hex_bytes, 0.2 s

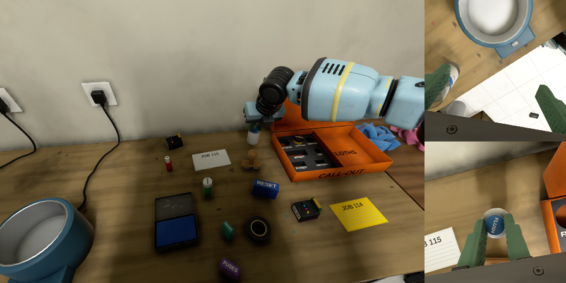R 149 411 512, -5 92 38, 99 0 13, 23. L -409 262 83, 0 100 0, 76 0 -65, 110. Base. Head -9 43. Camera 1313, 0 68 73, 100 0 0

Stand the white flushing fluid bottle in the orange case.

83B81C6C9800800800D15800800800800800800000800800800800800
